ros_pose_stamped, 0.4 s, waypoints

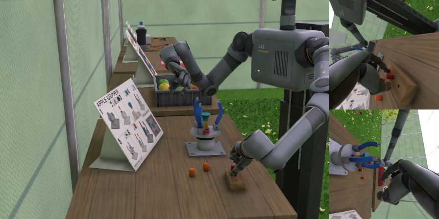R 543 -139 1097, 63 37 -68, -35 92 18, 16, tips 16 24 123, 26 69 125, 6 44 75, -13 40 66. L 575 254 907, 18 -50 -85, 77 61 -20, 16, tips 16 -23 124, 26 -69 125, 6 -44 75, -13 -40 67. Base. Camera 1457 1176 1510, -52 -80 -29, -83 55 -2
right_pose: {position: {x: 0.5431, y: -0.1391, z: 1.0970}, orientation: {x: -0.130, y: 0.908, z: 0.151, w: 0.369}}
right_gripper: {position: 0.0161}
right_thumb: {thumb_x: 0.0162, thumb_y: 0.0238, thumb_z: 0.1231}
right_index: {index_x: 0.0255, index_y: 0.0690, index_z: 0.1250}
right_middle: {middle_x: 0.0056, middle_y: 0.0438, middle_z: 0.0745}
right_ring: {ring_x: -0.0131, ring_y: 0.0404, ring_z: 0.0663}
left_pose: {position: {x: 0.5753, y: 0.2537, z: 0.9071}, orientation: {x: 0.394, y: 0.877, z: -0.200, w: 0.190}}
left_gripper: {position: 0.0164}
left_thumb: {thumb_x: 0.0164, thumb_y: -0.0234, thumb_z: 0.1237}
left_index: {index_x: 0.0255, index_y: -0.0690, index_z: 0.1252}
left_middle: {middle_x: 0.0056, middle_y: -0.0438, middle_z: 0.0746}
left_ring: {ring_x: -0.0131, ring_y: -0.0401, ring_z: 0.0667}
base: {forward: 0.0000, left: 0.0000, turn_left: 0.000}

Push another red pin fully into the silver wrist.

right_pose: {position: {x: 0.5430, y: -0.1391, z: 1.0971}, orientation: {x: -0.130, y: 0.908, z: 0.151, w: 0.369}}
right_gripper: {position: 0.0158}
right_thumb: {thumb_x: 0.0163, thumb_y: 0.0237, thumb_z: 0.1231}
right_index: {index_x: 0.0258, index_y: 0.0689, index_z: 0.1247}
right_middle: {middle_x: 0.0056, middle_y: 0.0438, middle_z: 0.0746}
right_ring: {ring_x: -0.0133, ring_y: 0.0404, ring_z: 0.0661}
left_pose: {position: {x: 0.5747, y: 0.2534, z: 0.9000}, orientation: {x: 0.394, y: 0.877, z: -0.200, w: 0.191}}
left_gripper: {position: 0.0105}
left_thumb: {thumb_x: 0.0169, thumb_y: -0.0284, thumb_z: 0.1237}
left_index: {index_x: 0.0250, index_y: -0.0640, index_z: 0.1252}
left_middle: {middle_x: 0.0056, middle_y: -0.0438, middle_z: 0.0747}
left_ring: {ring_x: -0.0134, ring_y: -0.0407, ring_z: 0.0659}
